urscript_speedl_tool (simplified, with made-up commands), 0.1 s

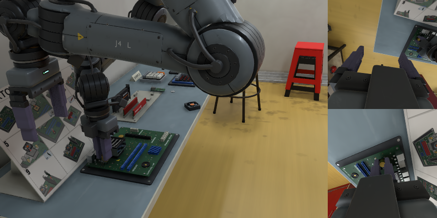R -197 499 776, 0 100 0, -86 0 51, 14. L -252 285 571, 0 100 0, 27 0 96, 94. Base. Camera 550, -2 42 91, 100 5 0

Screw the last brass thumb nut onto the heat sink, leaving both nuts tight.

right: speedl(in_tool([0.000, 0.000, 0.000, 0.00, 0.01, 2.12]), a=5)
right: rq_move(254)
left: speedl(in_tool([0.000, 0.000, 0.000, 0.00, 0.00, 0.00]), a=5)
left: rq_move(0)
set_base([0.000, 0.000, 0.00])
